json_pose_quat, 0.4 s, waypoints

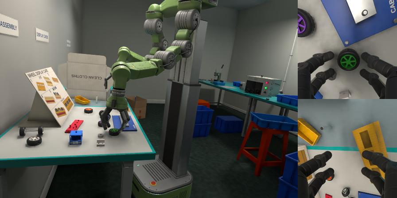R 424 -101 928, 28 -5 -96, -91 30 -29, 56, tips 19 -36 147, 18 35 147, -18 36 147, -18 -35 147. L 555 354 834, 8 2 -100, -75 66 -4, 50, tips 18 33 147, 18 -33 147, -18 -33 147, -18 33 147. Base. Camera 828 1107 1159, -49 -84 -22, -87 49 9
{"right": {"position": [0.424, -0.101, 0.928], "rotation": [0.100, -0.584, 0.799, -0.106], "gripper": 0.056, "thumb": [0.019, -0.036, 0.147], "index": [0.018, 0.035, 0.147], "middle": [-0.018, 0.036, 0.147], "ring": [-0.018, -0.035, 0.147]}, "left": {"position": [0.555, 0.354, 0.834], "rotation": [0.040, -0.409, 0.911, -0.005], "gripper": 0.050, "thumb": [0.018, 0.033, 0.147], "index": [0.018, -0.033, 0.147], "middle": [-0.018, -0.033, 0.147], "ring": [-0.018, 0.033, 0.147]}, "base": [0.000, 0.000, 0.000]}

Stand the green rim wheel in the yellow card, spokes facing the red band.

{"right": {"position": [0.424, -0.100, 0.928], "index": [0.018, 0.036, 0.147], "ring": [-0.018, -0.036, 0.147]}, "left": {"position": [0.554, 0.355, 0.817], "rotation": [0.040, -0.410, 0.911, -0.005], "gripper": 0.049, "ring": [-0.018, 0.034, 0.147]}}
